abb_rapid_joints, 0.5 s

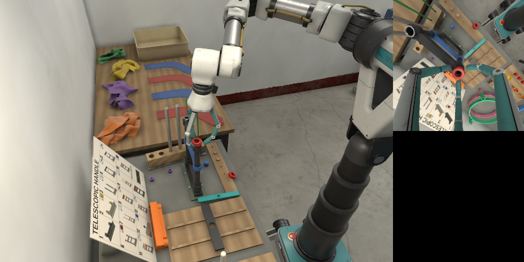R joints 101 38 -108 115 88 -74 -35, 551 -108 303, 9 1 -100, -37 93 -2, 45, tips 0 -29 199, 25 14 199, -25 15 199. Torso joints 473. Base. Camera 610 594 951, -6 -76 -65, -100 10 -2
MoveAbsJ [101.0,38.5,-108.4,115.4,87.6,-74.0,-35.3], vmax, fine, tool0;
g_MoveTo 45.0;
Set_thumb [0.0,-28.7,198.9];
Set_index [25.1,14.4,199.1];
Set_middle [-25.1,14.7,199.0];
Set_torso [473.2];
Set_base [0.0,0.0,0.0];

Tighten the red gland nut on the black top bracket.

MoveAbsJ [101.1,35.9,-107.2,109.8,94.3,-77.1,-53.8], vmax, fine, tool0;
g_MoveTo 45.2;
Set_thumb [0.0,-28.8,198.9];
Set_index [25.3,14.3,199.0];
Set_middle [-25.5,14.8,199.0];
Set_torso [471.8];
Set_base [-0.1,0.1,0.0];
